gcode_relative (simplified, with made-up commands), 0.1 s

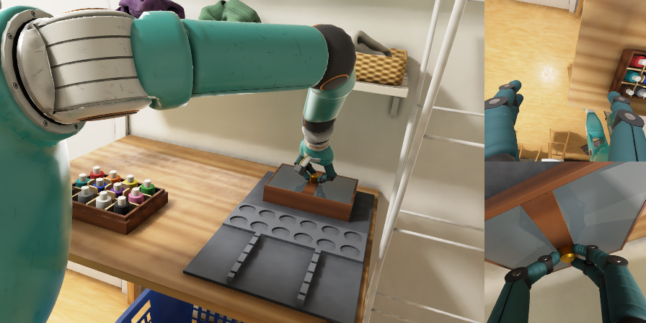R 676 -452 75, 55 -4 -83, 34 92 17, 15, tips 0 -15 144, 12 19 146, -12 16 146. L 442 327 209, 0 0 -100, 0 -100 0, 126, tips 0 75 145, 12 -74 147, -12 -74 147. Base. Camera -318 -494 498, 90 22 -38, 27 -96 8

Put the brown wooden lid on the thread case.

T1 G91 G1 X-6.0 Y2.8 Z5.5 A0.0 B0.0 C0.0 S0.5
T1 M100 (index) 0.0 1.0 0.8
